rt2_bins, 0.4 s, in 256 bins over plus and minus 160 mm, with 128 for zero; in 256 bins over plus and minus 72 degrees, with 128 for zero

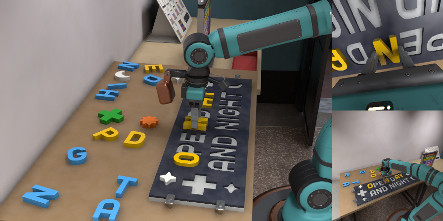R 455 40 42, 0 0 -100, 9 100 0, 51. Base. Camera 419 1253 718, 9 -88 -47, -99 -10 0

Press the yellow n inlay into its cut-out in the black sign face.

0 127 127 127 128 128 128 159 128 128 128
